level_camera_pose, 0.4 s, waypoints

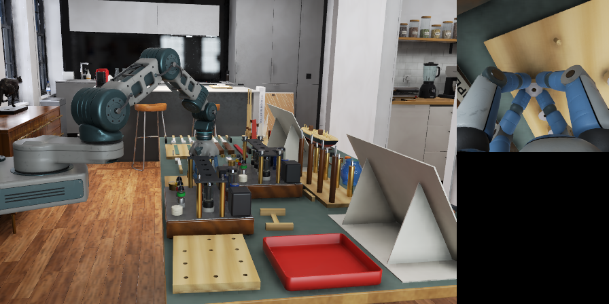R -83 433 1502, 0 100 0, -58 0 81, 17, tips 0 -16 157, 19 0 157, 0 20 157, -18 0 157. Base. Camera 470, 0 21 98, 100 -2 0
R479608626500600500442500581017t500500500i500500500m500500500r500500500 B500500500

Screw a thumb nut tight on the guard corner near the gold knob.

R478590621500600501427500569002t500520488i470500481m500469480r528500481
